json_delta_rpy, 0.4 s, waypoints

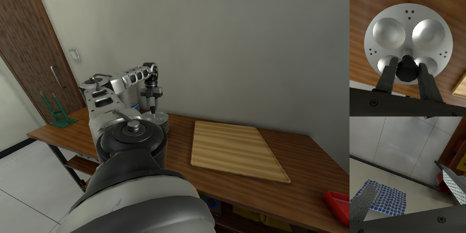R 303 -355 513, 0 0 -100, 0 100 0, 110. L 136 695 181, -4 -8 -100, 88 -47 0, 32. Base. Head 72 31. Camera 68 84 483, 27 82 -51, 95 -31 0

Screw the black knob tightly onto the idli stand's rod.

{"right": {"position": {"x": 0.4, "y": 2.1, "z": 1.0}, "rotation": {"roll": -0.1, "pitch": 0.0, "yaw": 0.0}}, "left": {"position": {"x": 2.6, "y": -0.1, "z": -4.4}, "rotation": {"roll": 0.0, "pitch": -0.4, "yaw": -52.4}, "grip": 0.20}, "head": {"pan": -0.2, "tilt": 0.0}}
